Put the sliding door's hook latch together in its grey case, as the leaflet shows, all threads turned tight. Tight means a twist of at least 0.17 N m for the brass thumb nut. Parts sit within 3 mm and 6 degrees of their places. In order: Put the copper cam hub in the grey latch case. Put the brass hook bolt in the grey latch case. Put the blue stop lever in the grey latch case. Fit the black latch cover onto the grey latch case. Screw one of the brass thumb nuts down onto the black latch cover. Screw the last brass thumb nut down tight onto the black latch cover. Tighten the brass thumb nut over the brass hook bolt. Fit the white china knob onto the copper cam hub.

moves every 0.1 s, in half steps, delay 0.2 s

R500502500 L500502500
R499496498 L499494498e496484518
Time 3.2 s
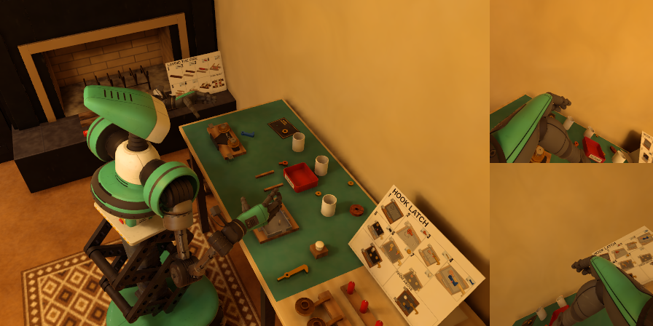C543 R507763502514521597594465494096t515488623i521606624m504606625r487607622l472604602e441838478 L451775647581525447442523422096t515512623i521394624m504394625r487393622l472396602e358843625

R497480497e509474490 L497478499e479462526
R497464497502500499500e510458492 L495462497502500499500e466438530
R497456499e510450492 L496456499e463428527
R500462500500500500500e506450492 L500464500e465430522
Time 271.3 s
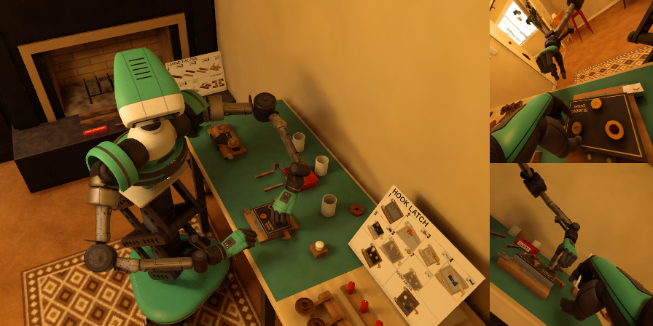C543 R499826504561568540557427537020t515522624i515571625m506543574r490540566l479540559e374805470 L527830533500600500561500579023t515479624i515427625m507456574r490460566l479461559e515766626

L500504500500454500500
L501504502500440500500
L498504501500440500500
L500504500500438500500
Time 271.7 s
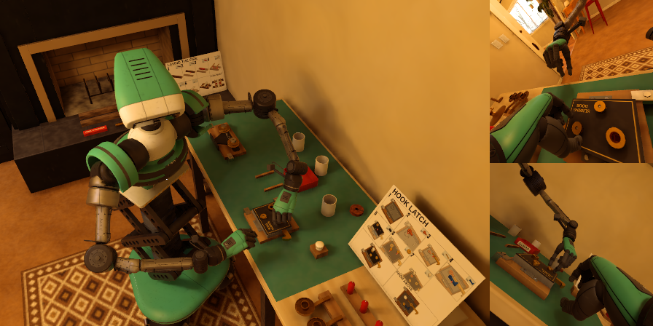C543 R499826504561568540557427537020t515522624i515571625m506543574r490540566l479540559e374806470 L528830533500600501539499592023t515479624i515427625m507456574r490460566l479461559e514763631

L500504500500438500500e492456522
L500504500500438500500
L498504501500440500500e494468508
L498504501500440500500
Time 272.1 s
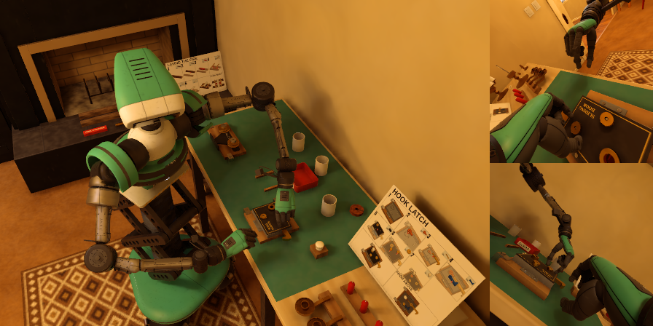C543 R499826504561568540557427537020t515522624i515571625m506543574r490540566l479540559e374806470 L528830534500600500497500600023t515479624i515427625m507456574r490460566l479461559e513756635

L500504500500442500500
L501502497500462500500
L501504497500482500500
hold
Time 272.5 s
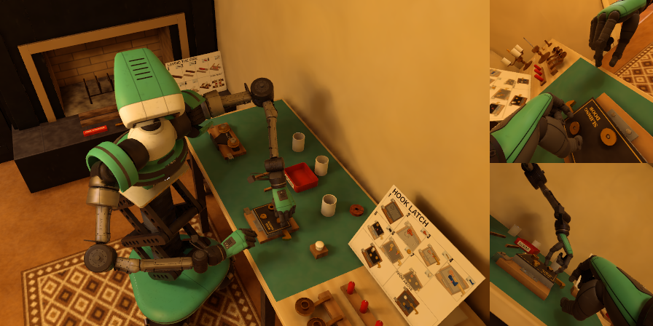C543 R499826504561568540557427537020t515522624i515571625m506543574r490540566l479540559e374806470 L527831533500600500462500593023t515479624i515427625m507456574r490460566l479461559e512754635

hold
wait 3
L499504503
hold
hold
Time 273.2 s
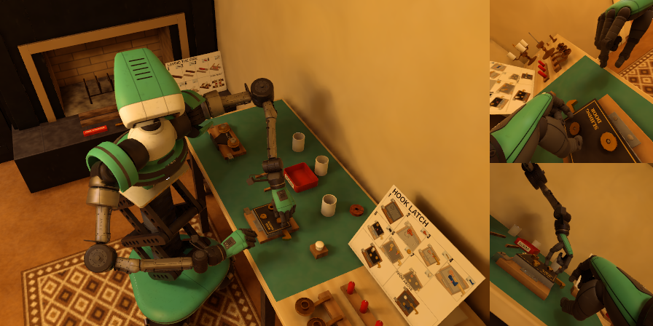C543 R499826504561568540557427537020t515522624i515571625m506543574r490540566l479540559e374806470 L528831533500600500460500592023t515479624i515427625m507456574r490460566l479461559e512754635

L498502501
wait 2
L500502500500502500500t500496500i500504500
hold
L500502500500504500500t500496500
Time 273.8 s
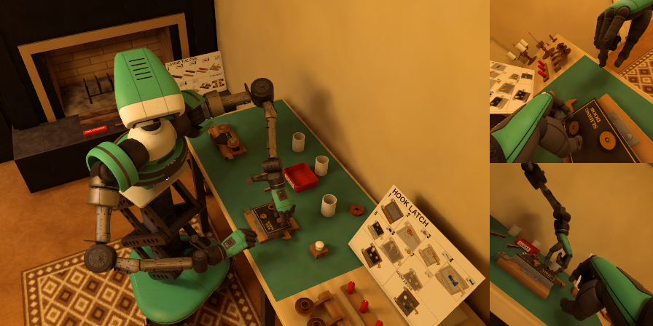C543 R499826504561568540557427537020t515522624i515571625m506543574r490540566l479540559e374806470 L527831534500600500460500592022t515479624i515427625m507456574r490460566l479461559e512754635

Lt500497500i500504500
L500502500500504500500t500497500
L499502498500504500500t500497500i500504500
L499502498500514500500t500496500i500504500
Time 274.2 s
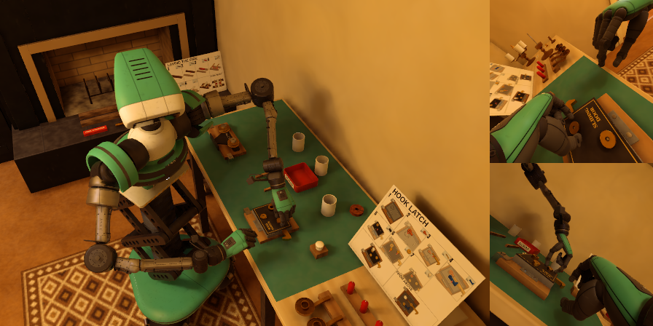C543 R499826504561568540557427537020t515522624i515571625m506543574r490540566l479540559e374806470 L527831534500600500462500593016t515475624i515432625m507456574r490460566l479461559e512754635

L500502500500526500500t500501500
L502502499500532500500i500504500
L502502499500534500500i500504500
L499502498498534501500i500504500
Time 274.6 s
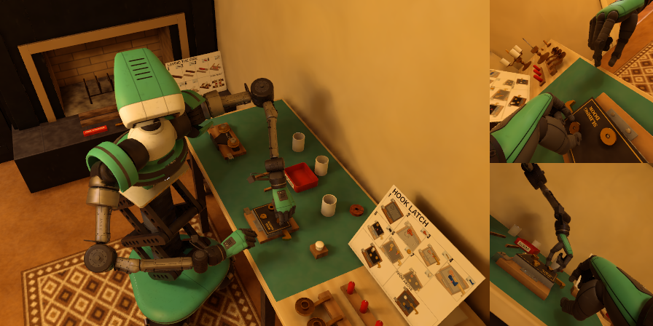C543 R499826504561568540557427537020t515522624i515571625m506543574r490540566l479540559e374806470 L527831534500600501474499597013t515474624i515436625m507456574r490460566l479461559e512755635

L498502501498534501500t501485496i502511496m500500498r500500499l500500499
L498502501500534500500t502471491i504523490m500500497r500500497l500500497
L500502500500534500500t502471490i504523489
L500504500500534500500t501476492i503519492m500500497r500500497
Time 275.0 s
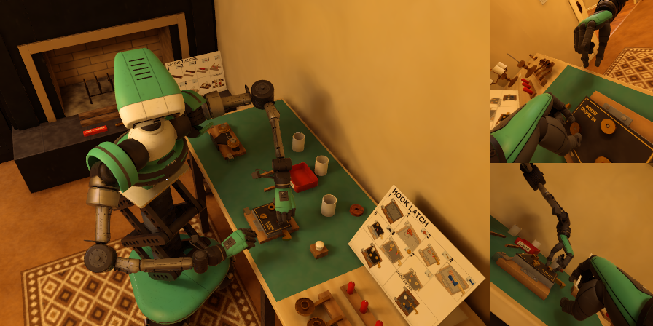C543 R499826504561568540557427537020t515522624i515571625m506543574r490540566l479540559e374806470 L527831533500600500497500600010t516473624i516439625m507456574r490460566l479460559e513758635

L500508500500536500500t501480492i503518492m500500497r500500497l501499498
L498508501500536500500t500479491i502519491m500500497l501499498
L500508500499536498500t500478491i504520491m500500497r500500497l501499498
L500508500500534500500t499477490i504521490m500500497r500499497l500500498e504504480
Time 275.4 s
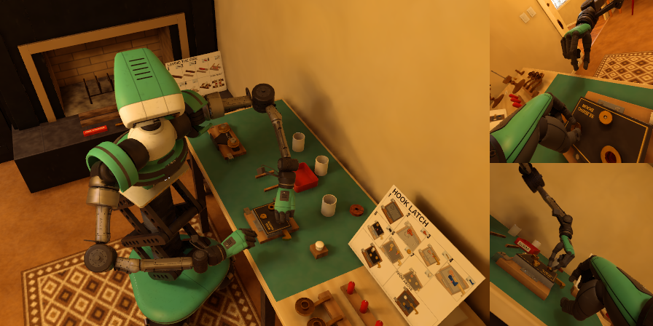C543 R499826504561568540557427537020t515522624i515571625m506543574r490540566l479540559e374806470 L527830534499600500518500598002t518467623i516444623m507456570r490460562l479460556e513761634

L498508501500534500500t498476490m500500497
L498508501502536499500t497475489i504522489m500500497l500499498
L496508501502534499500t496474489i504523488r500499499
L496508501502522499500t496473488i505524487r500499499
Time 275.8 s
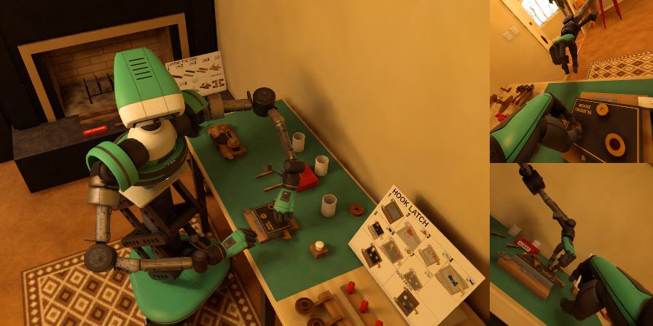C543 R499826504561568540557427537020t515522624i515571625m506543574r490540566l479540559e374805470 L528830533500600499542501591001t523467623i516444623m507456566r490459559l478460553e514764630

hold
L496508501502504499500t495471487i505526486m500499499r500499499
Lt495470486i505526485
Lt496469485i506527484r500499499l500500499
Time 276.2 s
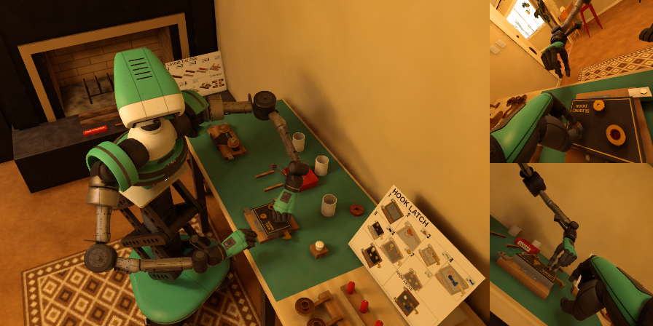C543 R499826504561568540557427537020t515522624i515571625m506543574r490540566l479540559e374805470 L528830533500600500553500585001t525466623i516444623m507456565r490459558l478458552e514765628

Lt497473487i505524487l501500500
Lt494488496i502509496m500502503r500501502l500500501
L499506503t491506500i499490501m499502507r500502507l501502506
L499504503t490512501i499483502m499501509r500501505l500502504
Lt489515501i499481502r500501503l500501503
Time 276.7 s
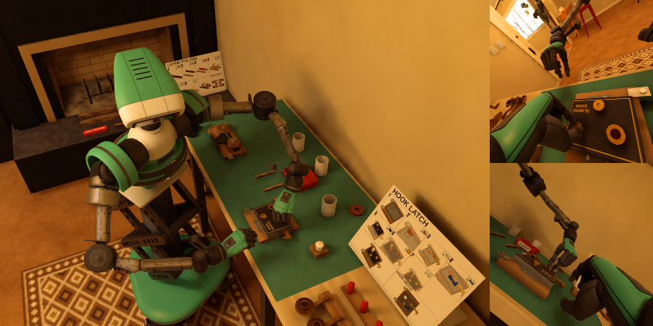C543 R499826504561568540557427537020t515522624i515571625m506543574r490540566l479540559e374805470 L528830533500600500554500584001t525466623i516444623m507456565r490458558l479458552e514765627

L500502500t492514501i499488501r500500502l500500502
Lt498505500i500497500m500500502
L500498500t501500500i500501500r500500502
Lt502497500r500500502l500500502
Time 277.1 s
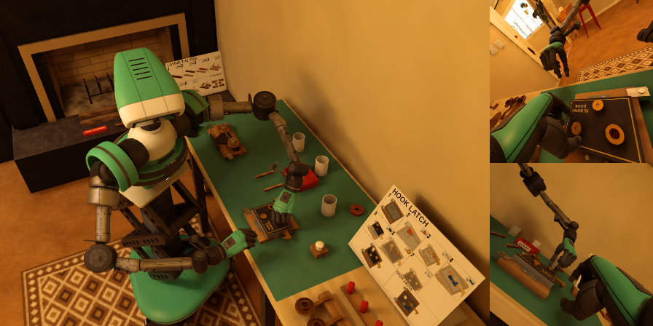C543 R499826504561568540557427537020t515522624i515571625m506543574r490540566l479540559e374805470 L527830533500600500554500584025t513481624i515426625m506457573r490460564l479460557e514765627

hold
hold
L500504500500472500500r500500501l500501501
L500506500500446500500e494474538
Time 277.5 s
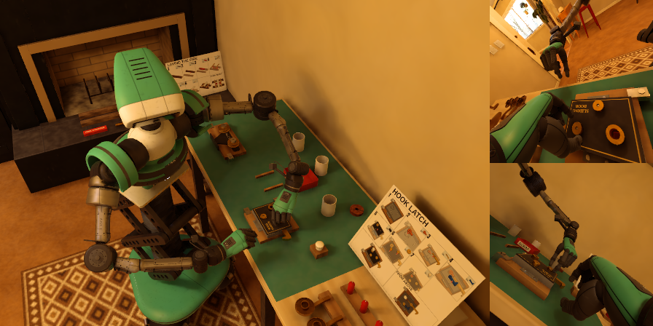C543 R499826504561568540557427537020t515522624i515571625m506543574r490540566l479540559e374805470 L527829533500600500554500584022t515479624i516427625m506457574r490460565l478460559e514765628

L499504503500432500500
L498502501499430498500
L500504500500430500500
L500506500500430500500
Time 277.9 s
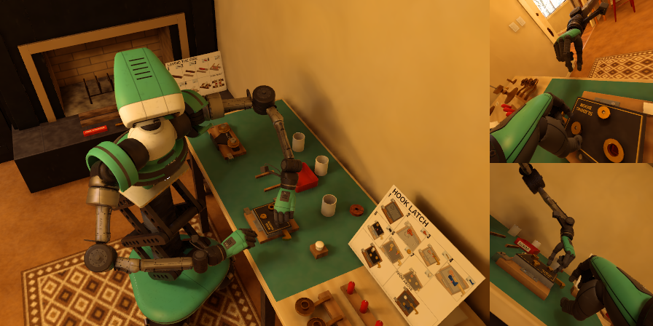C543 R499826504561568540557427537020t515522624i515571625m506543574r490540566l479540559e374805470 L527830534500600501515499599022t515479624i516427625m506457574r490460566l478461560e513760634

L500506500500430500500
L497504499500434500500e497480503
L499502498500456500500
L502502499500480500500
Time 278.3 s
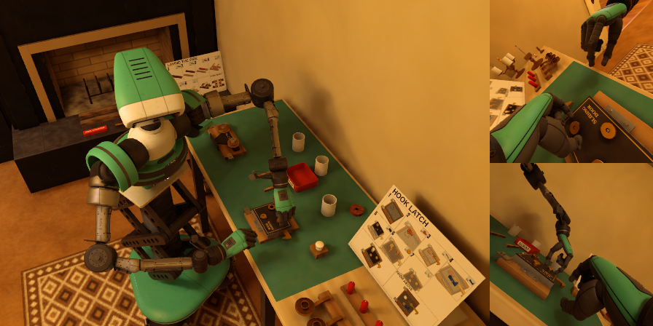C543 R499826504561568540557427537020t515522624i515571625m506543574r490540566l479540559e374805470 L527831534500600500469500595022t515479624i516427625m506457574r490460566l478461560e512755635

hold
L500504500
hold
hold
hold
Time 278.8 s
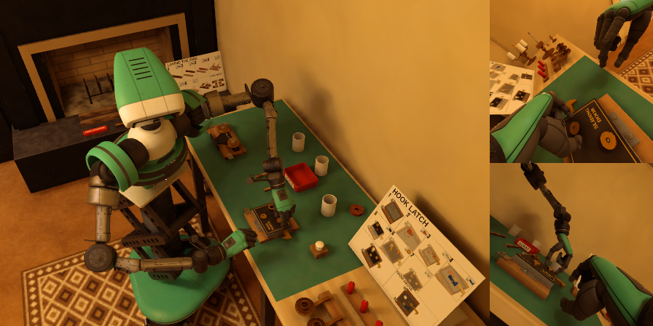C543 R499826504561568540557427537020t515522624i515571625m506543574r490540566l479540559e374805470 L528831533500600500461500592022t515479624i516427625m506457574r490460566l478461560e512755635

Lt500496500i499504500
L500502500499502498500
hold
L500502500500502500500t500497500i500504500
L500502500500502500500t500497500i500504500
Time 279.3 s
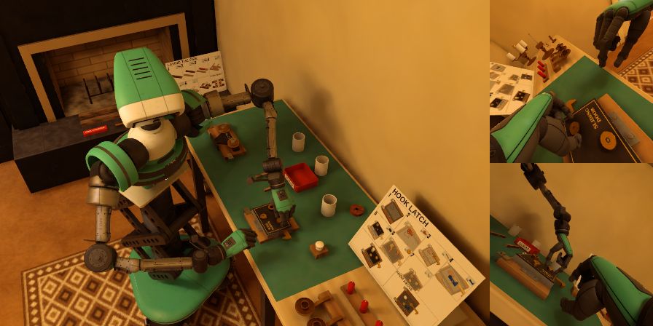C543 R499826504561568540557427537020t515522624i515571625m506543574r490540566l479540559e374805470 L528831533500600500461500592017t515475624i515430625m506457574r490460566l478461560e512755635

L500502500500506500500i500505500
L500502500500516500500t500502500i500505500
L500502500500526500500i500505500
L500502500500532500500i500505500
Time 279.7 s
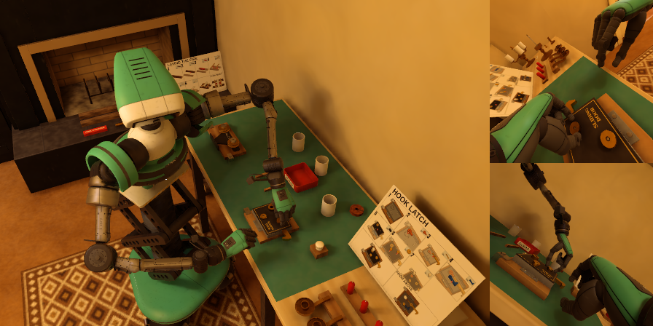C543 R499826504561568540557427537020t515522624i515571625m506543574r490540566l479540559e374805470 L528831534500600500466500594013t515474624i515435625m506457574r490460566l478461560e512755636

L499502498498534501500i500505500
L499502498498536501500t501497500i501504499
L500502500500536500500t502484497i503515495m500500498r500500498l501499498
L501502502500534500500t503471491i505526488m500500497r500500497
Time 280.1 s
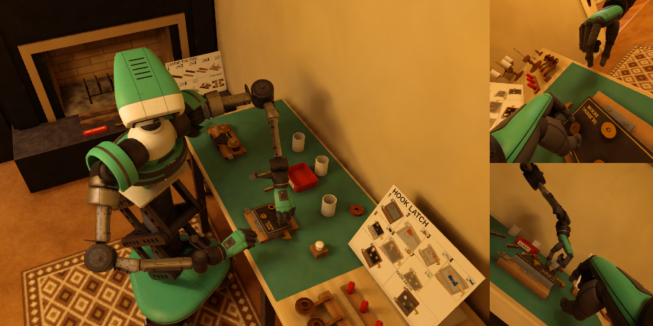C543 R499826504561568540557427537020t515522624i515571625m506543574r490540566l479540559e374805470 L528831533500600500486500599013t515476624i515438626m506457574r490460566l478461560e512756636

L500504500500534500500t502468488i505528486m500500497l501500497
L501508502500534500500t502476491i504522489m500500497r500500497l500500497
L500508500500536500500t501475490i504523488m500500497r500500497
L498508501500536500500i505524488m500500497l500500498e504508486
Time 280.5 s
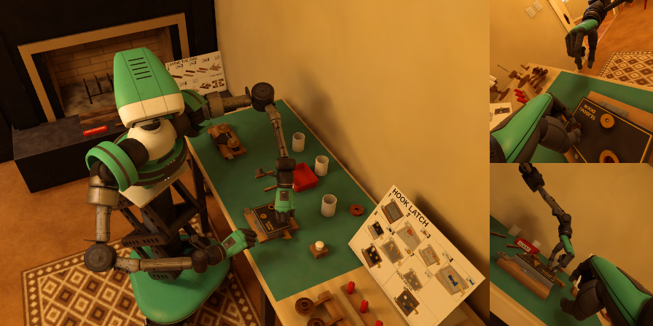C543 R499826504561568540557427537020t515522624i515571625m506543574r490540566l479540559e374805470 L528830533500600500512500599002t518468623i516445624m506457571r490460563l479461557e513761635

L498508501500536500500t499474489i505525487m500500497r500500497l500499498e504506482
L498508501500536500500t498473488i505526486m500500497l500499498
L498508501500536500500t498472487m500500497r500499497l500499498
L496508501502536499500t497471487i506527485m500500497l500499498
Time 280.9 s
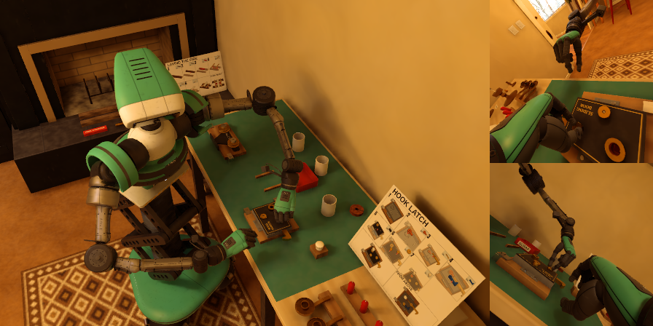C543 R499826504561568540557427537020t515522624i515571625m506543574r490540566l479540559e374806470 L528830533500600500533500594001t522467623i516445624m506456568r490460560l479460554e514762632

L496508501502536499500t496470486i506528484
L497508503502538499500i506529483m500499498r499499499l500499498
L495508504500536500500t494469485i506530482m500499498r499499499
L495508504502524499500
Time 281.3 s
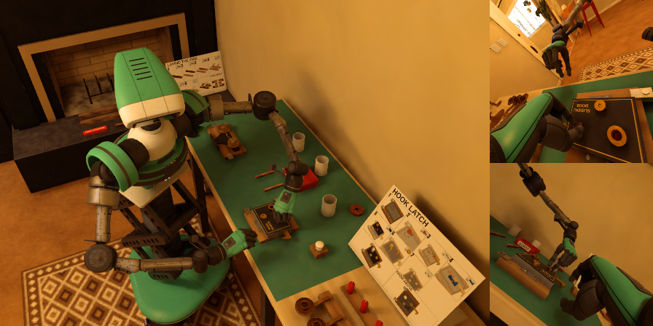C543 R499826504561568540557427537020t515522624i515571625m506543574r490540566l479540559e374805470 L528830533500600499557500582001t527466623i516445624m506456565r490459558l478459552e514766627

Lt493469485r500499499
hold
hold
Lt496473487i505525485l500500501
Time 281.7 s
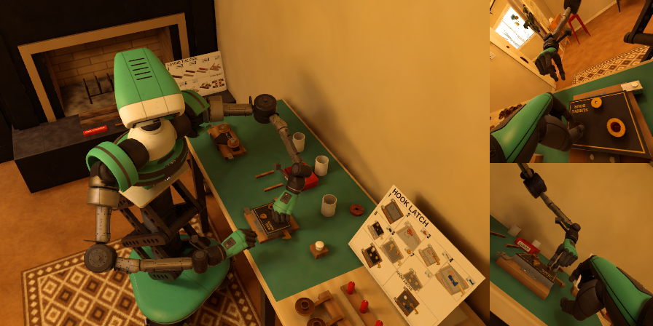C543 R499826504561568540557427537020t515522624i515571625m506543574r490540566l479540559e374805470 L528830533500600499564501576001t528466623i517446624m506455563r490457556l478458551e515767625

L497506505t494488496i502509495m500501504r500501504
Lt491506501i499489501m500503506l500501504
L497504505t491513502i499482502m500501506r500502508l501502505
L499502503t488515502i498480502
Lt489514501i499487501m500500502r500501505
L499500498t494505500i499497500m500500502l500500502
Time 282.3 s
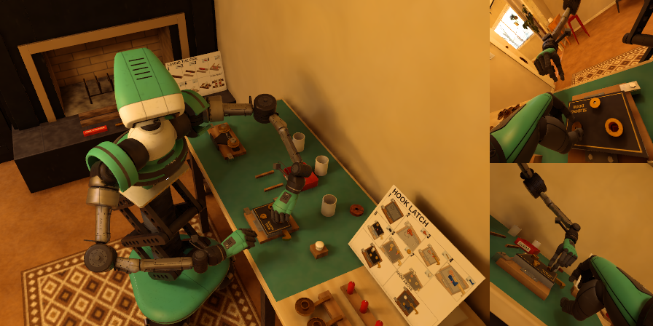C543 R499826504561568540557427537020t515522624i515571625m506543574r490540566l479540559e374805470 L527830534500600500565500576017t519476624i515430625m506457570r490460564l478460556e515767625

L500500500t499500500i500501500m500500504
Lt501497500i500502500l500500502
hold
L500502500t501499500
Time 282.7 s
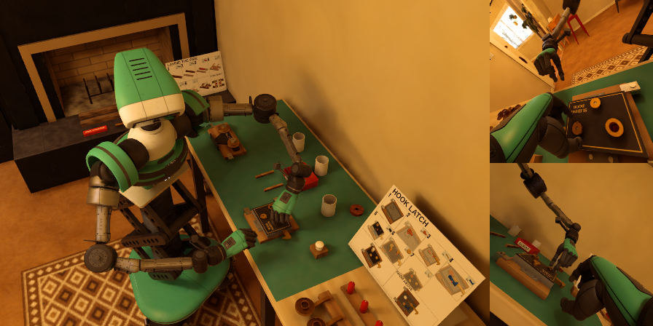C543 R499826504561568540557427537020t515522624i515571625m506543574r490540566l479540559e374805470 L527830533500600500565500576022t514480625i515427625m506457573r490460566l478460558e515766625

hold
Ll500501501
hold
hold
L500500500l501500500
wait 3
L500504500500476500500e498482520
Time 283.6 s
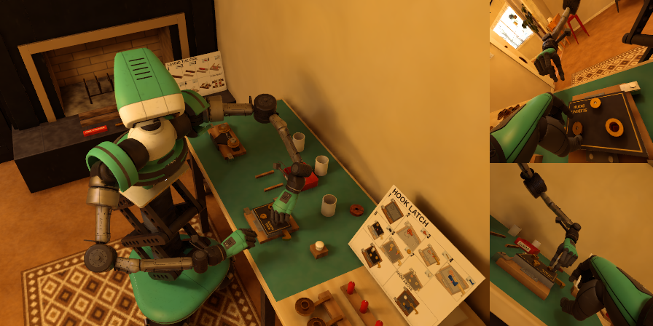C543 R499826504561568540557427537020t515522624i515571625m506543574r490540566l479540559e374805470 L527829533500600500565500576022t515479625i515427625m506457574r490460566l479461560e515766625

L500506500500450500500
L501504502500436500500
L499506503500436500500
L500504500500436500500e493464534
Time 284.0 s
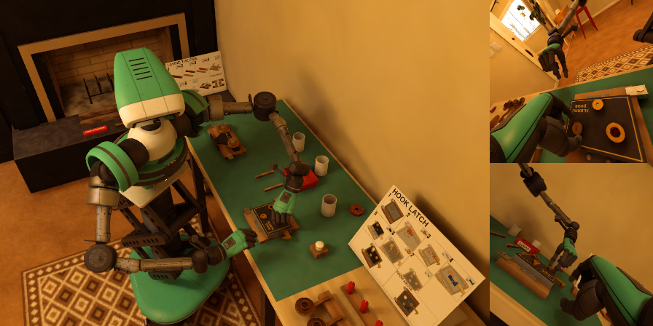C543 R499826504561568540557427537020t515522624i515571625m506543574r490540566l479540559e374805470 L528830533500600501552499585022t515479625i515427625m506457574r490460566l479461559e514765628

L499506498500436500500
L500504500500436500500
L498506501500436500500
L498506501500436500500e496482508
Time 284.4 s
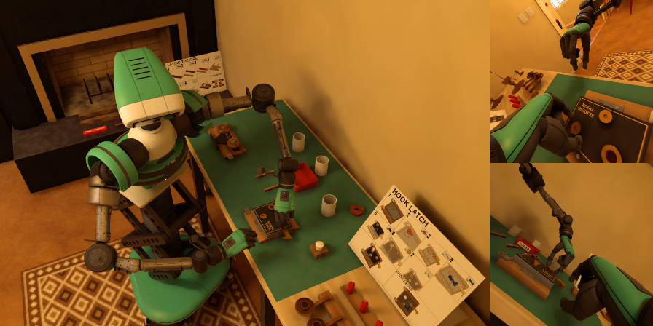C543 R499826504561568540557427537020t515522624i515571625m506543574r490540566l479540559e374805470 L528830533500600501510499599022t515479625i515427625m506457574r490460566l479461559e513759634

L499506498500440500500
L502504499500460500500
hold
L502502499500496500500
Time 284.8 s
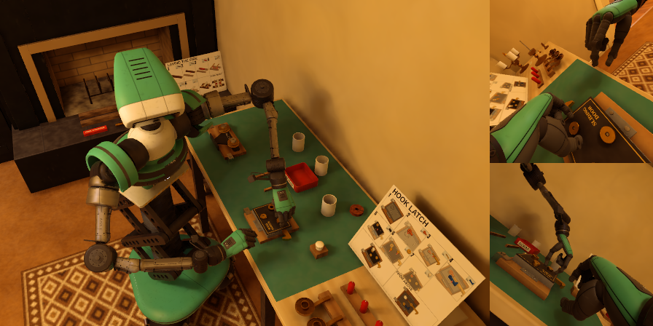C543 R499826504561568540557427537020t515522624i515571625m506543574r490540566l479540559e374805470 L527831533500600500464500593022t515479625i515427625m506457574r490460566l479461559e513756635

hold
L500502500
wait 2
Lt500495500i500505500
L500502500500502500500
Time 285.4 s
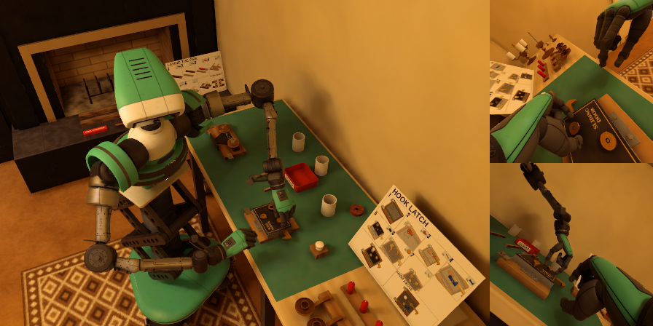C543 R499826504561568540557427537020t515522624i515571625m506543574r490540566l479540559e374805470 L528831533500600500460500592022t515479625i515427625m506457574r490460566l479461559e513756635

L500502500500504500500t500495500i500505500
Lt500495500i500505500
L500502500500502500500t500500499i500505500
L500502500499506498500t500501500i500505500
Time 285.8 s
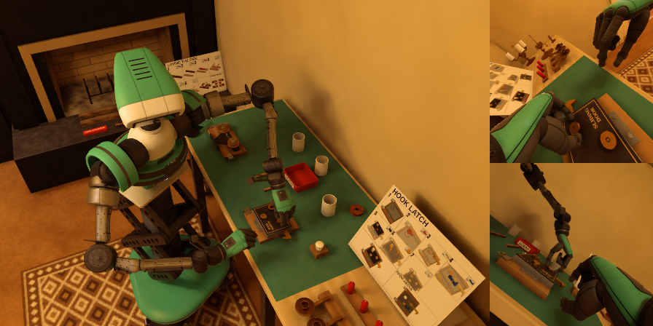C543 R499826504561568540557427537020t515522624i515571625m506543574r490540566l479540559e374805470 L528831533500600500462499592014t515474625i515433625m507457574r490460566l479461559e513756635

L500502500499516498500i501505500
L500504500500526500500i501505500
L500504500500532500500i500503500
L497502499498534501500t501485496i502514495m500500499r500500499l500500499
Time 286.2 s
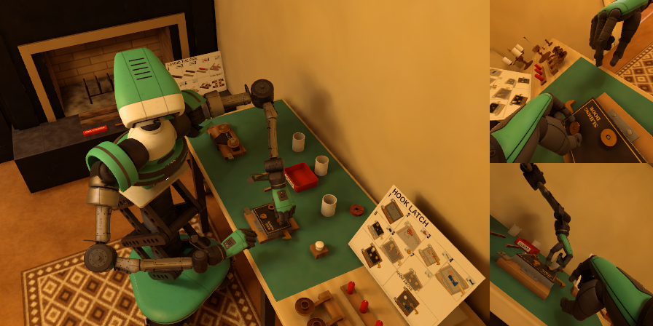C543 R499826504561568540557427537020t515522624i515571625m506543574r490540566l479540559e374805470 L528831533500600500471500596013t515475625i516438626m507457574r490460566l479461559e513756636

L498502501498534501500t503470490i505526488m500500497r500500497l500500497
L500502500500534500500t504460483i507535480
L500502500500536500500t503465486i507531484m500500497r500500497
L501508502500536500500t502471487i506526486m500500497r500500497l501499498e503510491
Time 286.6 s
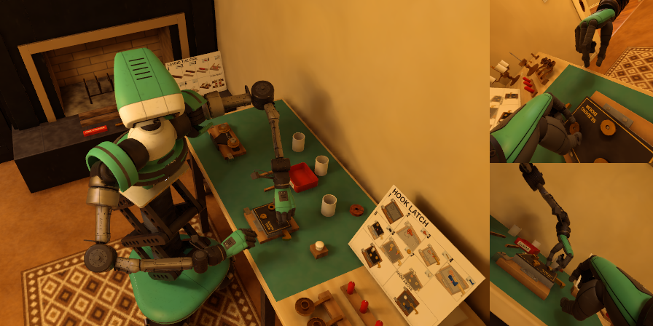C543 R499826504561568540557427537020t515522624i515571625m506543574r490540566l479540559e374805470 L527830533500600500495500600003t517468623i516445623m507457571r490460564l479461557e513758636

L501510502500536500500t501470486i506527485m500500497l501499498
L500510500500534500500t500470486i506528485m500500497r500500497l501499498
L498510501500534500500t499469485i506528484m500500497r500500497l500500498
L498510501500536500500t498468485i506529483m500500497l500500498
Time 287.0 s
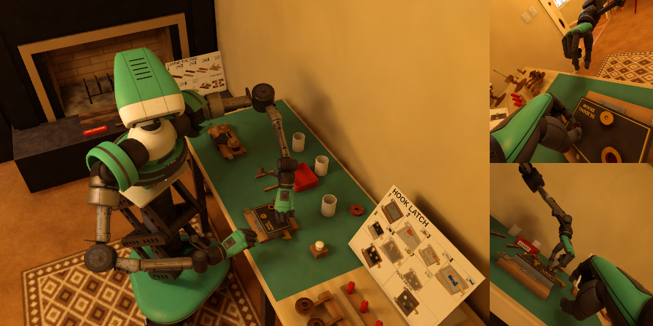C543 R499826504561568540557427537020t515522624i515571625m506543574r490540566l479540559e374805470 L528830533500600499518501598001t522467623i516445624m507457568r490460561l479460555e513761634

L496510501502536499500
L496510501502534499500m500500497r500499498l500499498
L496510501502524499500
hold
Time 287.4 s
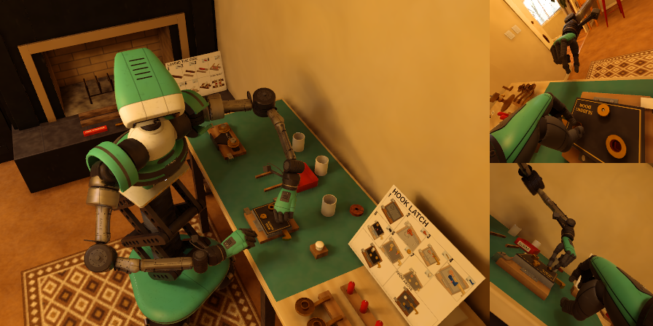C543 R499826504561568540557427537020t515522624i515571625m506543574r490540566l479540559e374805470 L528830533500600499538501593001t526467623i516446624m507456565r490460559l479460553e514764632

Lt494469485m500499499r499499499l500499499
hold
L495510504503502501500
Lr500498499
hold
Lt497473488i505525486m500500501r500499500
L495508504t494488495i502509495m500502503r500501502l500501501
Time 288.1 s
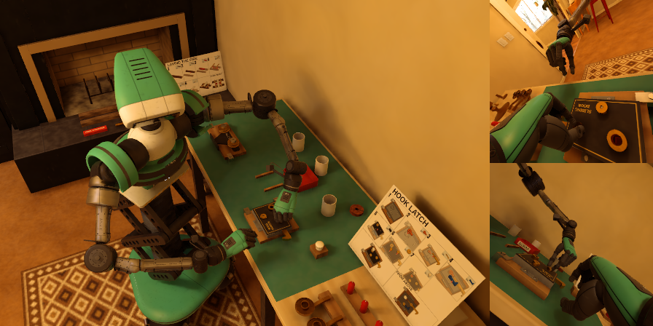C543 R499826504561568540557427537020t515522624i515571625m506543574r490540566l479540559e374805470 L528830533500600499544501590001t527466623i516446624m507455563r490457556l478458551e514765630

Lt491506501i499490501m499501506r500502505l500501505
L495506504t490513502i498482502m499501509r500502509l501502505
L496504501t488514502i498480503
Lt489515501m500500505l500500502
L502502499t494506500i500497500r500500502l500500502
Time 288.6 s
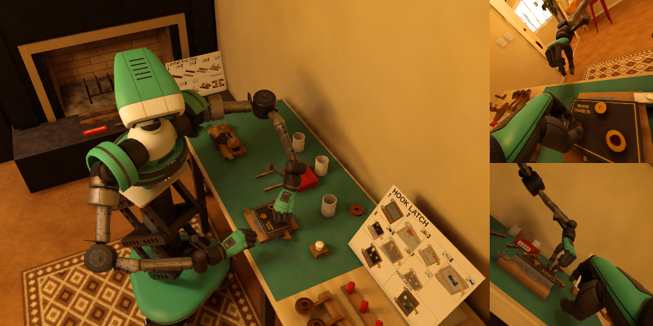C543 R499826504561568540557427537020t515522624i515571625m506543574r490540566l479540559e374805470 L527830533500600500545500589012t520472624i515434625m506457571r490460563l478460556e514765630

Lt499500500
L500498500t502497500l500500502
L498500501i500501500
hold
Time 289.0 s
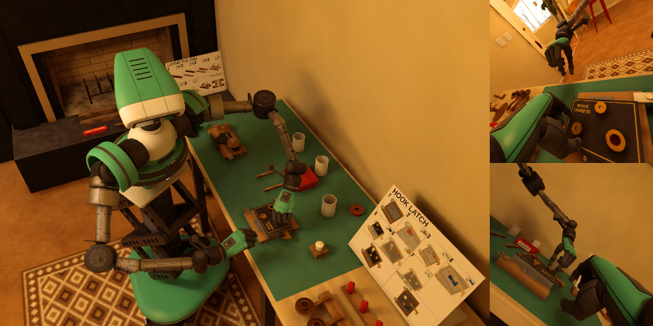C543 R499826504561568540557427537020t515522624i515571625m506543574r490540566l479540559e374805470 L528830533500600500545500589025t513481624i515426626m506457574r490460566l478460558e514765630

Ll501501501
hold
L500500500
L500482500e498480507
L500462500e498472507
